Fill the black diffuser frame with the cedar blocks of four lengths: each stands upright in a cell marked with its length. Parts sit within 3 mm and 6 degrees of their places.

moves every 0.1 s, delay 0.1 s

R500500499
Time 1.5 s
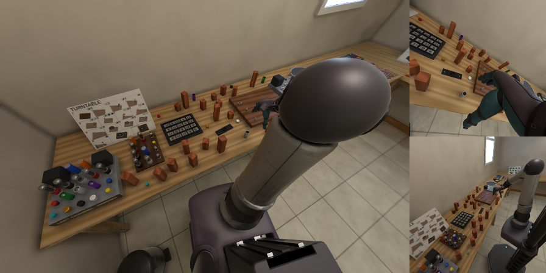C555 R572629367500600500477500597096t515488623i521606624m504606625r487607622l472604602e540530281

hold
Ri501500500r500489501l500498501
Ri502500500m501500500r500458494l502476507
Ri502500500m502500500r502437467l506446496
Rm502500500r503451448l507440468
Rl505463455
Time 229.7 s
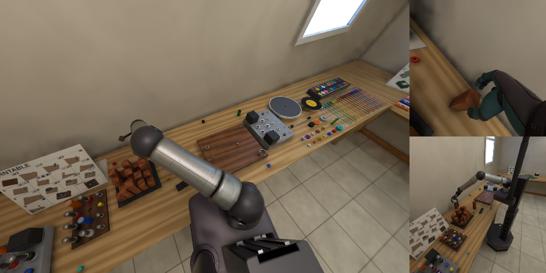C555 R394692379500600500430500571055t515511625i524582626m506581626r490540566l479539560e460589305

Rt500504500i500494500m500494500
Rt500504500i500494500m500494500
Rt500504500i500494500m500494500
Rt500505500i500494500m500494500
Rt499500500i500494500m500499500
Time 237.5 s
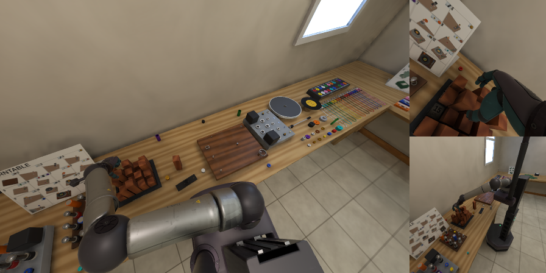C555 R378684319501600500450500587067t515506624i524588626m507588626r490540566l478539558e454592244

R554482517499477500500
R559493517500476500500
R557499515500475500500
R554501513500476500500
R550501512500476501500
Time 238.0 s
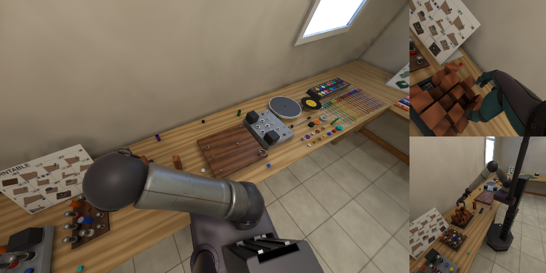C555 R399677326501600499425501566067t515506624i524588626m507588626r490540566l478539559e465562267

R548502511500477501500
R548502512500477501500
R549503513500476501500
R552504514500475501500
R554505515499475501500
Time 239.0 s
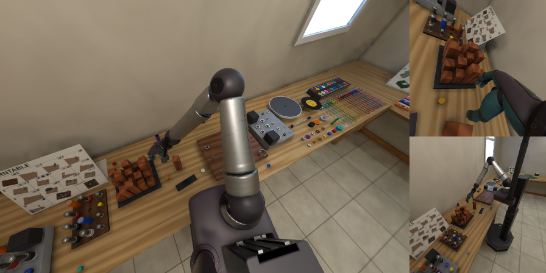C555 R438682337501600500400501507067t515506624i524588626m507588626r490540566l478539559e519560333

R550511516500483501500e576541524
R536510511500488500500
hold
hold
hold
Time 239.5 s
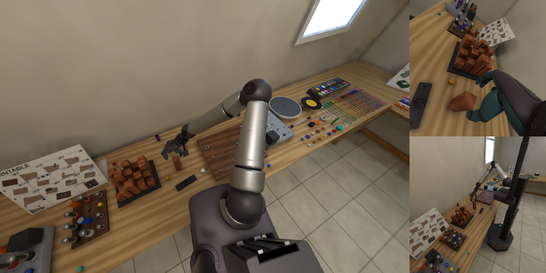C555 R455686342500600500401500485067t515506624i524588626m507588626r490540566l478539559e546574343

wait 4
R501500499
hold
hold
R500508498t500505500i500496500m500495500
R500516497499500501500
R500523497t500505500i500496500m500495500
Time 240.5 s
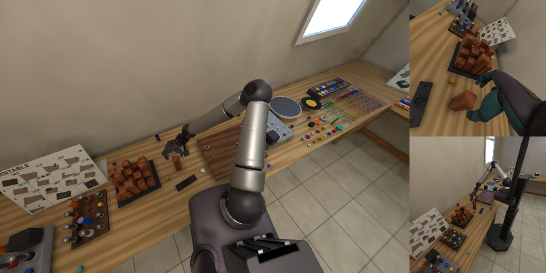C555 R456687343500600500401500484065t515507624i524587626m507587626r490540566l478539559e546575343

R501525498t500504500i500496500m500495500
R501522499t500504500i500496500m500495500
R500517499t500504500i500495500m500494500
R500510499t500504500i500495500m500494500
Rt500504500i500495500m500494500
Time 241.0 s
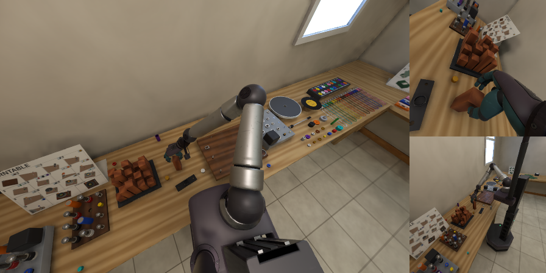C555 R456696342500600499401500484050t515514624i524580626m507578626r490540566l478539559e545582347

Rt500504500i500494500m500494500
R501500499t500504500i500494500m500494500
Rt500504500i500494500m500494500
Rt500499500i500494500m500499500
Ri500494500m500500499
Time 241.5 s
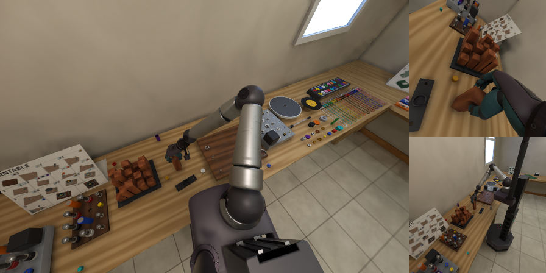C555 R456698342500600499401500484038t515518625i524571626m507570626r490540566l478539559e544583347

Rt500505499i499498499m500496498
Rt501514498i499496499m500493498r500500498l501500499
Rt502521497i499493498m499491498r500500497l501500497
Rt502521496i499491498m499490497
Rt501521496i499490498m499489497r500500497l501500497
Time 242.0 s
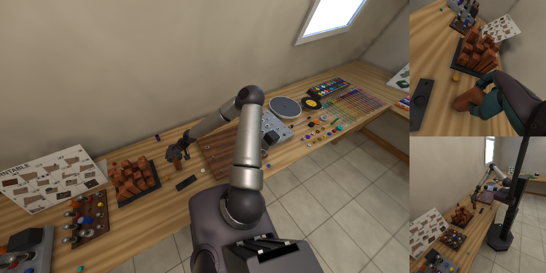C555 R456698342500600499401500484035t515518624i524569626m506569625r490540565l479539558e544583347

R501498499i499490497r500500497
R501490499500499500500l500501498
R500479499r500500497l500500498
R498463499500498500500
R496449497500497500500i499491498r499500497l500501498
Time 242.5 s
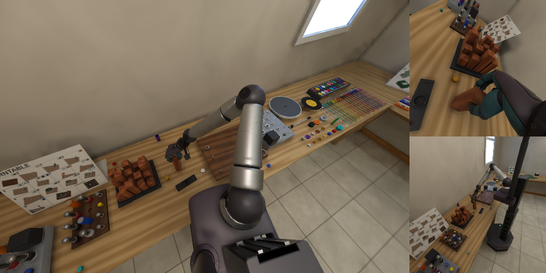C555 R456695342500600499401500483035t515519625i524568625m506568626r491540560l479540554e545581346

R490439494500496500500
R485435491500495500500
R476436487500495500500r500501499l500501499
R468440483500494500500
R459447479500494500500
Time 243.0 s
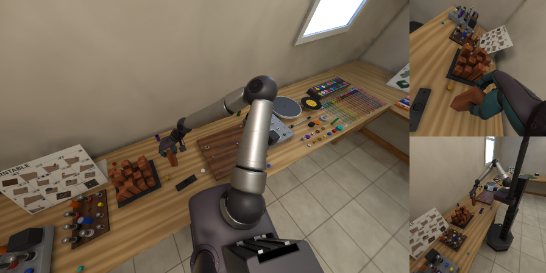C555 R452675341500600500402500479035t515519625i524569625m506568626r490540558l478541552e547568339

R453454476500493500500m500489496r500501499l500501499
R448462474500494501500
R444468471499494501500
R441475470500493501500r500502499
R439481469500493500500
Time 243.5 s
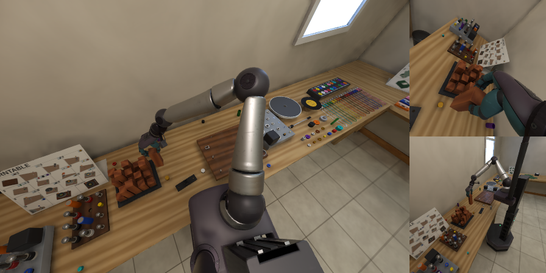C555 R433655331500600499405499470035t515519625i524569625m506568626r490542556l478542551e535560335

R438487468500493500500
R438491468500494500500
R438494468500494501500
R437496468500494501500
R437498468500494501500
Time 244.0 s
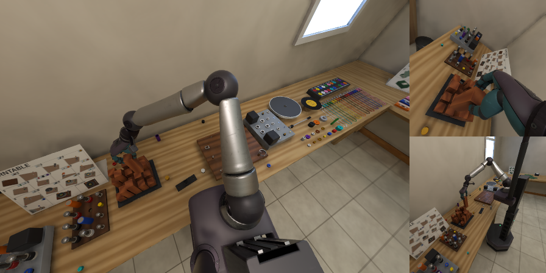C555 R410650320500600499408500462035t515519625i524569625m506568626r490543556l478542551e513562333

R437500468500494501500
R438501468500495501500
R441502470500495501500
R451506474
R464508480501497501500
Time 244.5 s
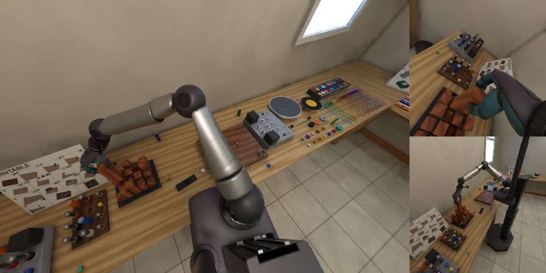C555 R382650307500600499411499454035t515519625i524569625m506568626r490543556l478542551e490571328

R479507488
hold
R498501497500500500500
hold
R501499499
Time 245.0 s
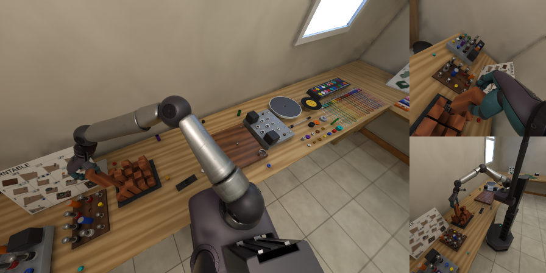C555 R373653302499600499412499452035t515519625i524569625m506568626r490543556l478542551e481576324

hold
hold
R501505497502499501500
R501513496503499502500
R501527496
R501539497502499501500
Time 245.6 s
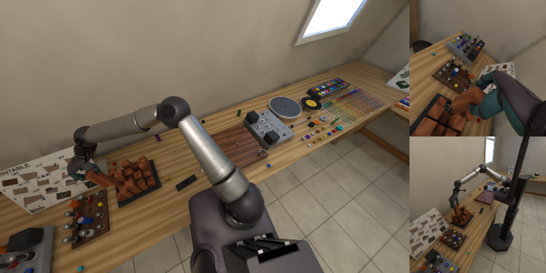C555 R372655302499600500413499451035t515519625i524569625m506568626r490543556l478542551e480577324

R501549498
R502554499e489532507
R502556499
R502555499
R502548499
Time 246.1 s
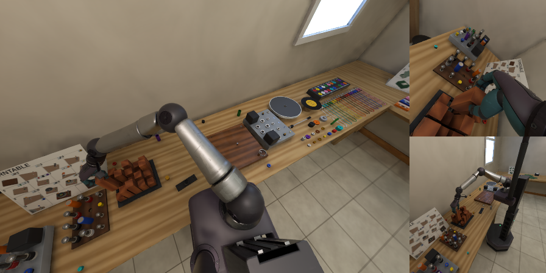C555 R372673302498600502413499451035t515519625i524569625m506568626r490543556l478542551e476586326

R502539499
R501524499
hold
R501503499
hold
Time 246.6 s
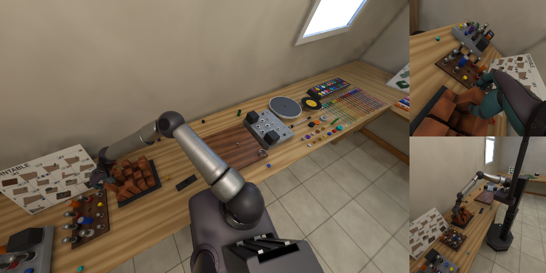C555 R372688301498600502413499451035t515519625i524569625m506568626r490543556l478542551e474595327

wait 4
R502498499
hold
Rm500488495
hold
hold
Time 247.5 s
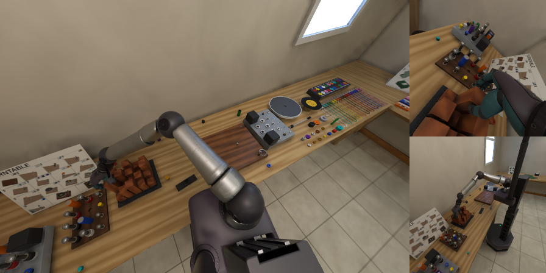C555 R373688301498600502413499451035t515518625i524568625m507568625r490543556l478542551e474595327

R501505499
R501511499
R501516499
R501516499
R501511500
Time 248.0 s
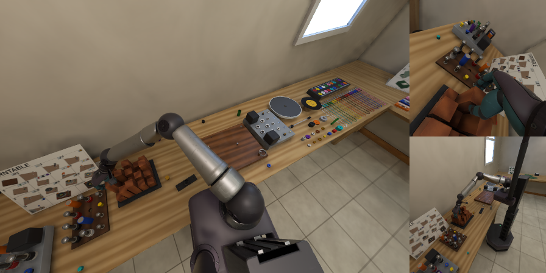C555 R373692301498600502413499450035t515518625i524568625m507568625r490543556l478542551e473597327

hold
R502502500
hold
hold
R501499499
Rt501516497i499494499m499491497
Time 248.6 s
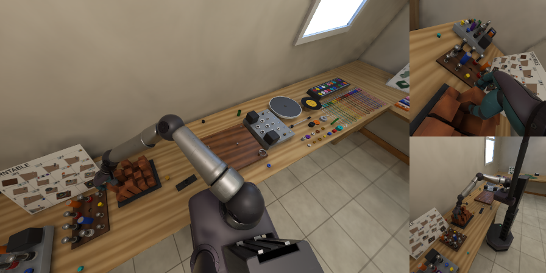C555 R373694302498600502413499451035t515518625i524568625m507568625r490543556l478542551e472599327

Rt500505499i500498500m500497499
R501498499t500499500i500501500m500501500
Rt500497500i500503500m500503500
Rt500495500i500505500m500505500
Rt500485499i500518499m500519499r500498504l500498503
Rt500489500i500516500m500517500l501497505
Rt500494500r500498507l500499503
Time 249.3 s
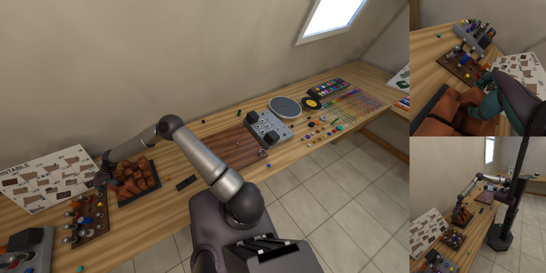C555 R372694301498600502413499451051t515511625i524577626m507577626r490543557l478542551e472599327

Rm499503500r500500504l501499505
R502497499t500501500r500500504
R502489499t500501500l501499504
R503479499r500500502l500500502
R510466497
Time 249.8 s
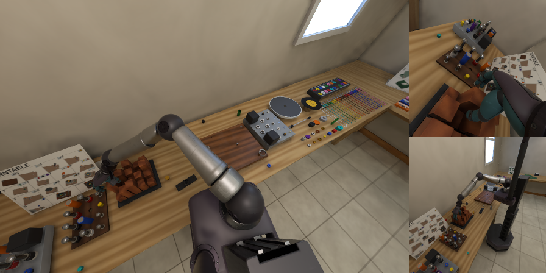C555 R373693301498600502413499451068t515505624i524588626m506588625r490541564l479539558e473598327

R521456493r500499501
R533450489499500499500
R542449487
R547450486
R548453486499500499500
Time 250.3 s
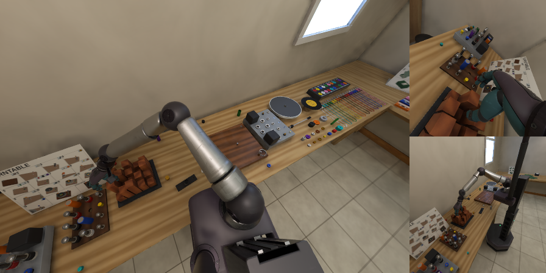C555 R381677299498600501413499451067t515505624i524588626m506588625r490540566l479539559e480583328

R542460488
R533469490499500499500
R521481493
R511490496
hold
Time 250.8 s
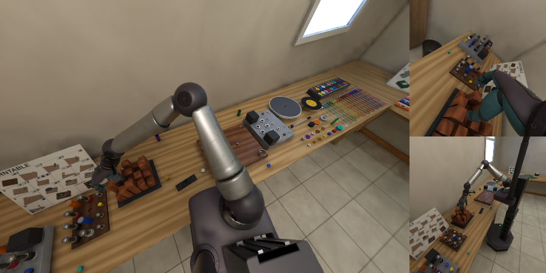C555 R395662295499600501413499451067t515505624i524588626m506588625r490540566l479539559e493567327

hold
hold
hold
hold
hold
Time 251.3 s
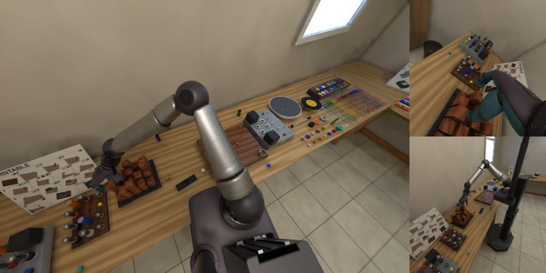C555 R396662294499600500413500451067t515505624i524588626m506588625r490540566l479539559e494566327

hold
hold
hold
hold
hold
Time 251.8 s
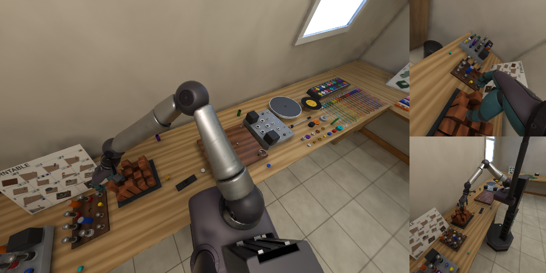C555 R396662294499600500413500451067t515505624i524588626m506588625r490540566l479539559e494566327

done
